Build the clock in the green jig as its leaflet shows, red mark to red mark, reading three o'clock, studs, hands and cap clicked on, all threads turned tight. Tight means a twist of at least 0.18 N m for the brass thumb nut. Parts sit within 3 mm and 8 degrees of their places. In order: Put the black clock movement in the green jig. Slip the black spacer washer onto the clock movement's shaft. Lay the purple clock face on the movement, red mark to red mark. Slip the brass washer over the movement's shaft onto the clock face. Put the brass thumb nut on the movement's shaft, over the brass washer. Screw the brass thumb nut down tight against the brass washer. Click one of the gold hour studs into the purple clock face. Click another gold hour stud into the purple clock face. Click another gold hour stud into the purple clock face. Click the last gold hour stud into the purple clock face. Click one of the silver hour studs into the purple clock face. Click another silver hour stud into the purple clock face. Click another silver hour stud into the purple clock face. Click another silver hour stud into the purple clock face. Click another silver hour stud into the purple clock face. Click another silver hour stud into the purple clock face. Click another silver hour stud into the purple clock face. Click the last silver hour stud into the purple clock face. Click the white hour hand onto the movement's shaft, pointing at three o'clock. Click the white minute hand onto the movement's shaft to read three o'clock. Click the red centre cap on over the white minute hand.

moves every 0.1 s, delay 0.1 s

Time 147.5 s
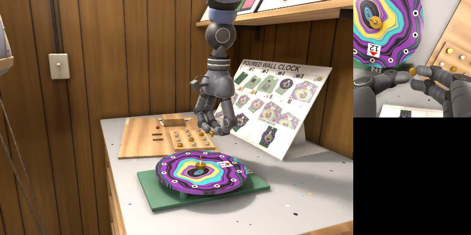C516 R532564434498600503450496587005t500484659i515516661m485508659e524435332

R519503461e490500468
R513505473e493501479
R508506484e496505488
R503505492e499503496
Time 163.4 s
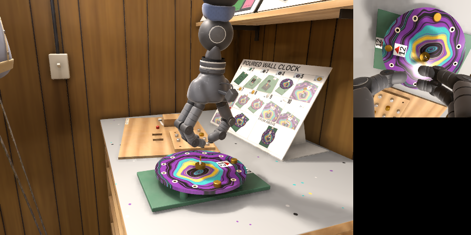C516 R521564419493600506413497450019t500479658i515520660m485519660e519432317

R491507564505500502500
R491509563505500502500e511515546
R491512560504500502500
R492516556504500501500
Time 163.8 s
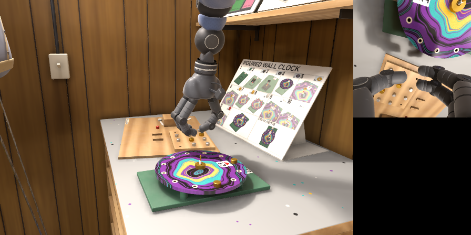C516 R518567448489599512413496450019t500479658i515520660m485519660e525438339

R493519544504500501500
R495519531
R497517516502500500500
R498514506
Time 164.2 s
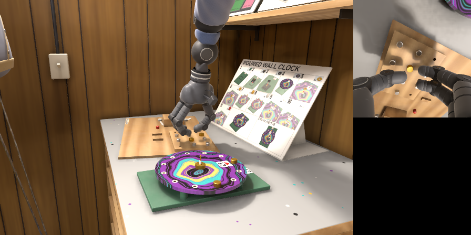C516 R515575468487598515414496450019t500479658i515520660m485519660e528446355

R499509501
R499506500
hold
hold
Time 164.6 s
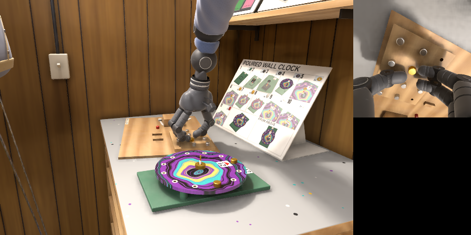C516 R515580469487598516414497450019t500479658i515520660m485519660e528450357

hold
Rt500506500i500495500m500496500
hold
Ri500495500m500496500
Rt500503500i500495500m500496500
